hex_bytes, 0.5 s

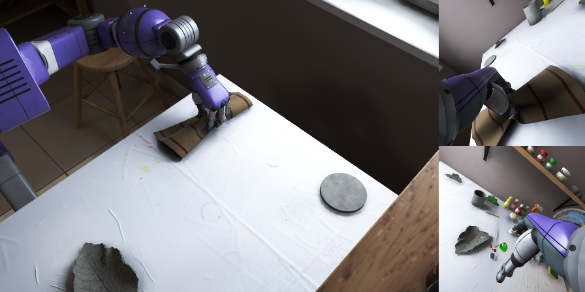R -357 526 296, 0 100 0, 63 0 -77, 96, tips 15 -12 123, 21 106 124, 4 106 125, -13 107 122. L -20 785 696, 4 100 -4, -69 5 72, 8, tips 15 -29 125, 24 -52 126, 6 -52 126, -10 -41 65. Base. Camera 1552, 0 78 62, 100 0 0

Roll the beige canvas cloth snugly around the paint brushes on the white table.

800800800800800800000800800800800800800800800800800800800800800800800800800FFF8008008008008008008008008008007ED7C9800800800
